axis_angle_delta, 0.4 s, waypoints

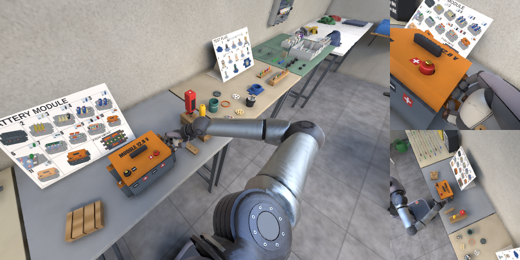R 434 -266 104, 6 41 -91, 100 1 7, 3, tips 15 28 90, 16 49 92, 6 37 54, -8 35 49. Base. Head -48 49. Camera 102 -61 647, 44 -49 -75, -75 -66 0

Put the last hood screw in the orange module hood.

position: 0.0 0.0 0.3; rotation: -0.87 -0.42 0.28 0.1; gripper: 0.0; thumb: 0.0 0.4 -0.2; index: 0.1 -0.3 -0.2; middle: 0.0 0.0 0.0; ring: 0.0 0.0 0.0
base: 0.0 0.0 0.0
head: 0.1 -0.1
